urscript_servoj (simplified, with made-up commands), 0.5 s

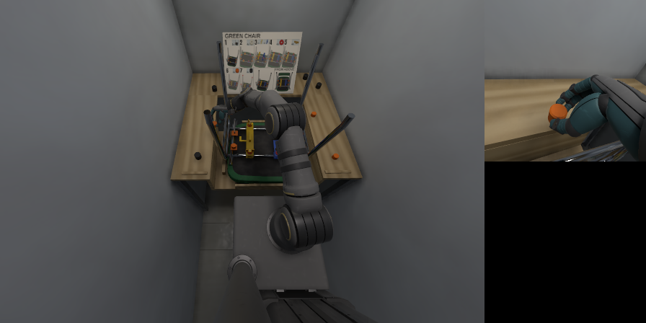R joints -10 59 8 66 57 52 -64, 547 293 220, -37 39 -84, 63 77 8, 20, tips 12 22 105, 21 55 106, 5 53 105. Torso joints 500. Base. Head 0 62. Camera 4 158 834, 47 0 -88, 0 -100 0
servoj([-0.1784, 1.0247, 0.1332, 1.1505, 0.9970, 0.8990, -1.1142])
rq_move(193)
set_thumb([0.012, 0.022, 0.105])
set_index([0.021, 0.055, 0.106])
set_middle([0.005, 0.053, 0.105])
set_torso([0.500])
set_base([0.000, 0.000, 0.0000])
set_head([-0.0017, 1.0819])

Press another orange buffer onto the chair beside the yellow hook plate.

servoj([0.0026, 1.1812, 0.0816, 1.0559, 1.0271, 0.9554, -1.2157])
rq_move(239)
set_thumb([0.013, 0.035, 0.101])
set_index([0.019, 0.047, 0.104])
set_middle([0.005, 0.048, 0.103])
